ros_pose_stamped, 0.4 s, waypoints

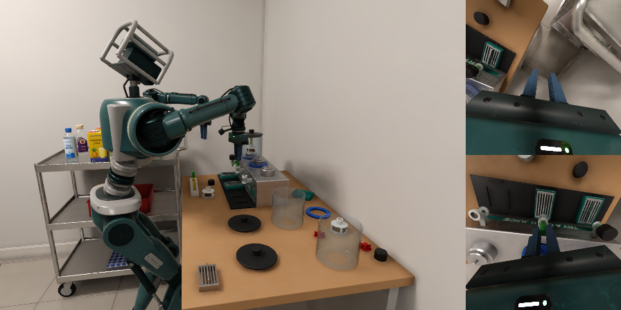R 482 -32 163, -1 0 -100, -1 100 0, 12. L 458 314 212, -1 0 -100, 1 100 0, 22. Base. Camera -182 -1109 504, 49 83 -25, 86 -51 0
right_pose: {position: {x: 0.4821, y: -0.0325, z: 0.1630}, orientation: {x: 0.004, y: -1.000, z: 0.002, w: 0.003}}
right_gripper: {position: 0.0120}
left_pose: {position: {x: 0.4580, y: 0.3145, z: 0.2124}, orientation: {x: -0.004, y: -1.000, z: 0.002, w: 0.003}}
left_gripper: {position: 0.0219}
base: {forward: 0.0000, left: 0.0000, turn_left: 0.000}

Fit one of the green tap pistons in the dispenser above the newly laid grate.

right_pose: {position: {x: 0.4818, y: -0.0327, z: 0.1525}, orientation: {x: 0.004, y: -1.000, z: 0.002, w: 0.002}}
right_gripper: {position: 0.0086}
left_pose: {position: {x: 0.4579, y: 0.3144, z: 0.2124}, orientation: {x: -0.004, y: -1.000, z: 0.002, w: 0.003}}
